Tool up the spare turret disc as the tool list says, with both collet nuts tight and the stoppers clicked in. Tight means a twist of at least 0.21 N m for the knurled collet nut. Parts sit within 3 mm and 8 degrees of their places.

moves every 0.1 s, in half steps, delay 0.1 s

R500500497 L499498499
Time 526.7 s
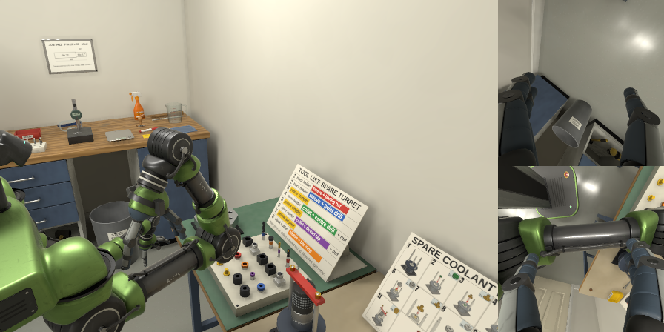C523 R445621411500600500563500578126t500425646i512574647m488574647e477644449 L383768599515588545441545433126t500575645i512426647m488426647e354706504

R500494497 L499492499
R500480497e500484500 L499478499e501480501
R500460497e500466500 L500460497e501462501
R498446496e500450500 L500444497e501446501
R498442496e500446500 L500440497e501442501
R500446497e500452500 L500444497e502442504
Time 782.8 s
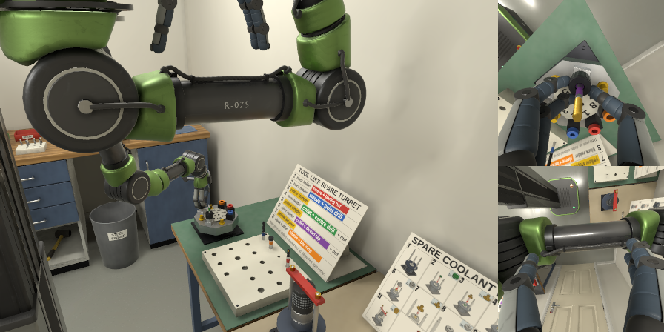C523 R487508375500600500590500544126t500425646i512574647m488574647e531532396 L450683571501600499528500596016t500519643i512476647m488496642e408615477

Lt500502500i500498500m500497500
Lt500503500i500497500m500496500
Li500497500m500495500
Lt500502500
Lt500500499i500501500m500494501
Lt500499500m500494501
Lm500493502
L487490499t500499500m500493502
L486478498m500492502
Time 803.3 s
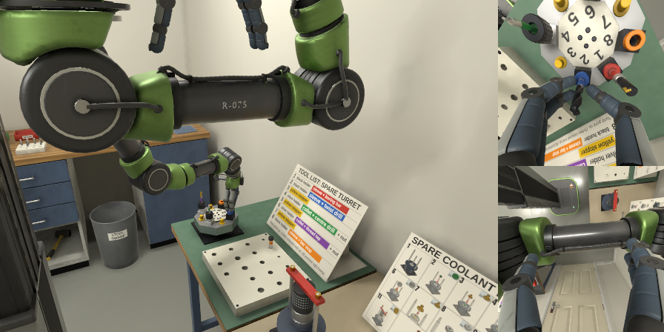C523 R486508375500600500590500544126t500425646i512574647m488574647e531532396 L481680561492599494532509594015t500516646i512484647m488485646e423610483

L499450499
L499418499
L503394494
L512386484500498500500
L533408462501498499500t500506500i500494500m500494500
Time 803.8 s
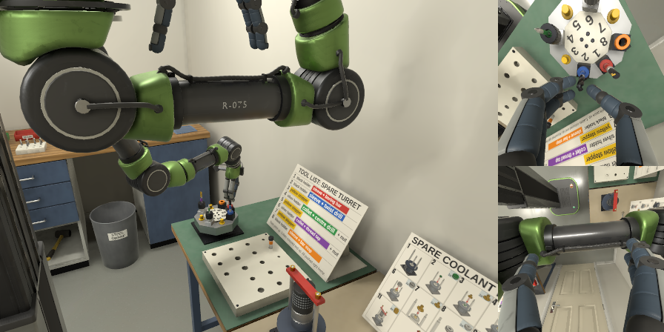C523 R486508375500600500590500544126t500425646i512574647m488574647e531532396 L482664560492600494531508595016t500517645i512484647m488484647e422610482

L559450438503496497500
L580496416503494494500
L590530406503494494500m500497500
L591552404503494494500
L590566406504494496500
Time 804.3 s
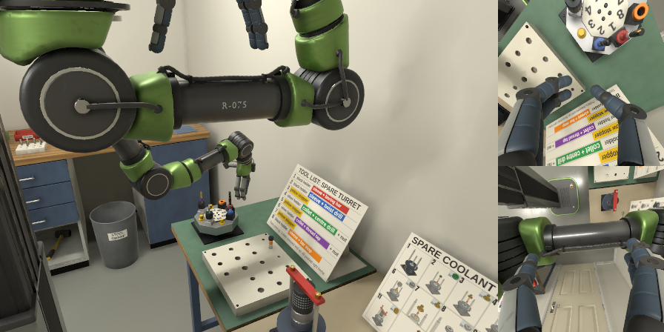C523 R486508375500600500590500544126t500425646i512574647m488574647e531532396 L497662544495600496528505596027t500523646i512478647m488478647e426611477

L587576409504494496500
L584580412506494494500
L579584415
L573586420503496494500
L559582435503496494500
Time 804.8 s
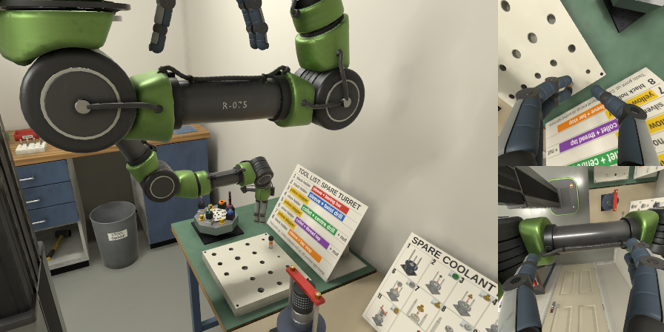C523 R486508375500600500590500544126t500425646i512574647m488574647e531532396 L515679526498600499525502597028t500523646i512478647m488478647e434608473

L540570455
L521552475
L505534489
L500520497
hold
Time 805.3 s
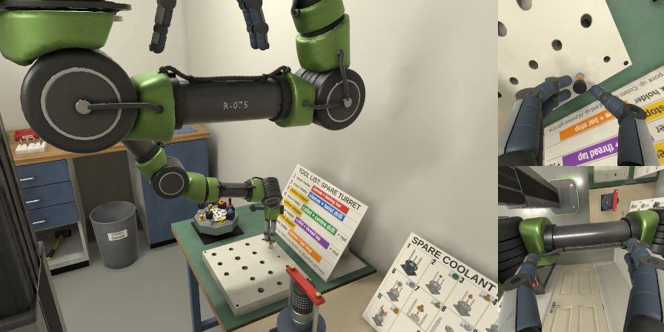C523 R486508375500600500590500544126t500425646i512574647m488574647e531532396 L520690520500600500523500597028t500523646i512478647m488478647e440606472

L497502500
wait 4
L497498500
hold
hold
L497500500t500495500i500506500m500505500
L497502500
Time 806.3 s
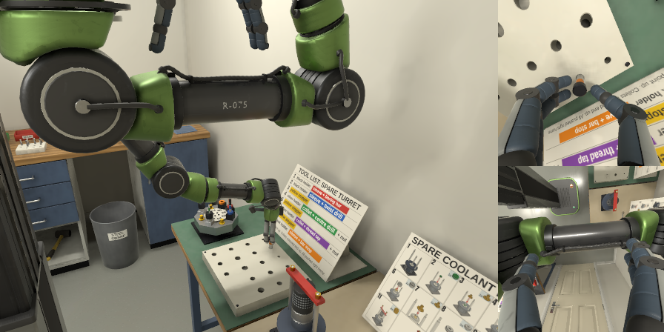C523 R486508375500600500590500544126t500425646i512574647m488574647e531532396 L520691521500600500523500597024t500521646i512480647m488480647e440605472

Lt500495500i500506500m500505500
Lt500495500i500506499m500505500
Lt500495500i500506499m500505500
Lt500495500i500506500m500505500
Lt500499500i500501500m500501500
Lt500496498i500503499m500503499
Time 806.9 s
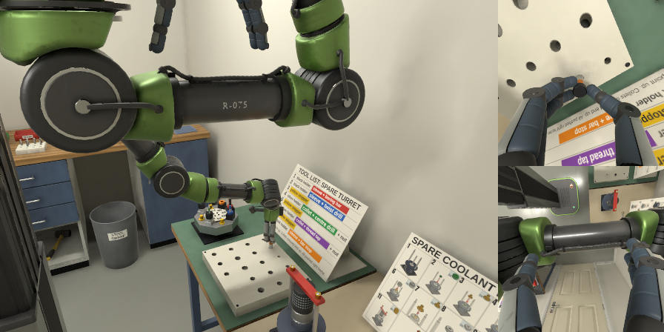C523 R486508375500600500590500544126t500425646i512574647m488574647e531532396 L520691521500600500523500597013t500516646i512487648m488485647e441605473

Lt500492496i500505497m500506497
L500496500t500491496i500507497m500507497
L500486500
L499470501t500492497m500508497
L496442502
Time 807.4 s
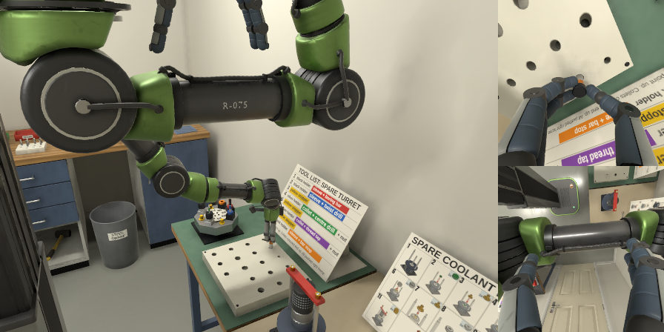C523 R486508375500600500590500544126t500425646i512574647m488574647e531532396 L520690521500600500523500597011t500515645i512487647m488485647e440606472

L492414506
L479392519
L465384536
L449390556
L439400569499500501500
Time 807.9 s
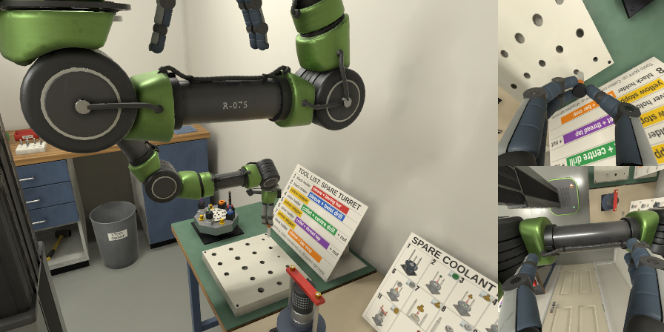C523 R486508374500600500590500544126t500425646i512574647m488574647e531532396 L516670526500600500523500597011t500515645i512487647m488485647e433609472

L431412578
L427422585
L422432591499500501500
L419438594
L415446595497500500500
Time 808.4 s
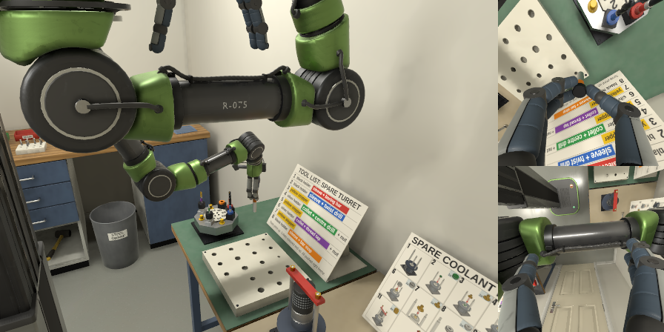C523 R486508375500600500590500544126t500425646i512574647m488574647e531532396 L501654544500600499523501597011t500515645i512487647m488485647e428610477

L413454597
L412464598
L412470601
L410482603
L410496603499500501500
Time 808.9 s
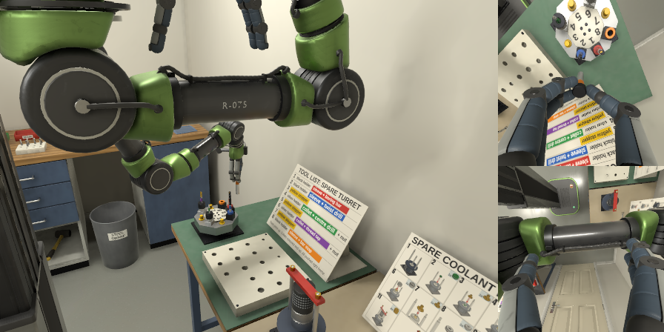C523 R486508375500600500590500544126t500425646i512574647m488574647e531532396 L484646565500600497523503597011t500515645i512487647m488485647e424609485

L415522595
L423546587
L443572562
L464588538
L483582515
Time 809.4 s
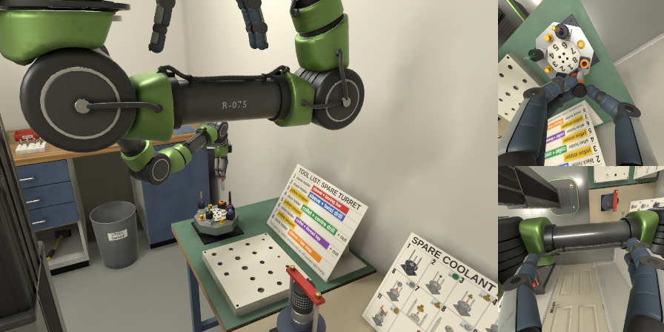C523 R486508375500600500590500544126t500425646i512574647m488574647e531532396 L470657582499600496523504597011t500515645i512487647m488485647e421606493

L494566503
L500542497
L498524496
L498510496
hold
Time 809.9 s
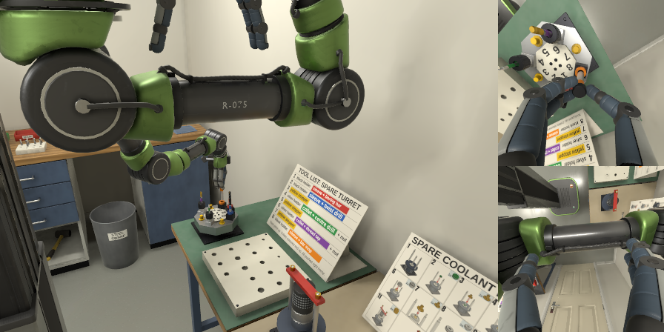C523 R486508375500600500590500544126t500425646i512574647m488574647e531532396 L469667583499600496523504597011t500515645i512487647m488485647e420606493

hold
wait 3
L501496496
hold
hold
hold
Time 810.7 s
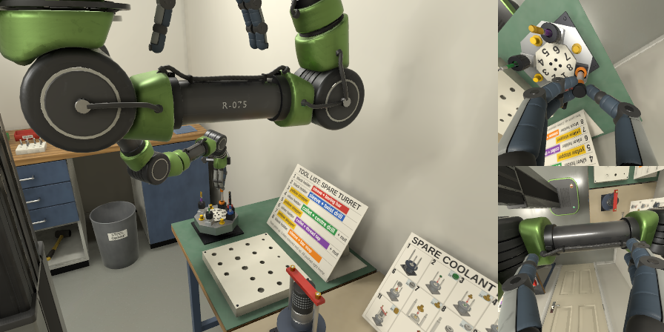C523 R486508375500600500590500544126t500425646i512574647m488574647e531532396 L469667583499600497523504597011t500515645i512487647m488485647e420606493

hold
L497498497503500500500
L497504497
L498510496
L498522496
L498530496
L499536499
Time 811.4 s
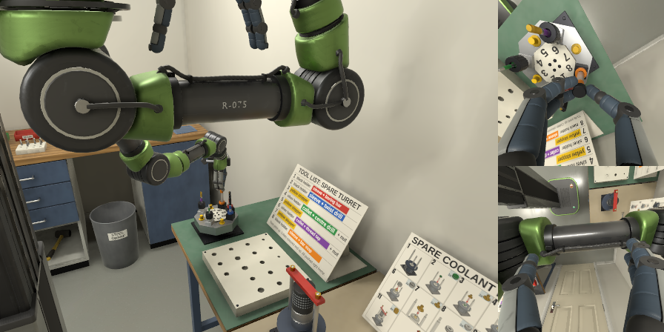C523 R486508375500600500590500544126t500425646i512574647m488574647e531532396 L469670582499600498523503597011t500515645i512487647m488485647e420607493

L499534499
L499526499i500508497
L500516497
L500508497
hold
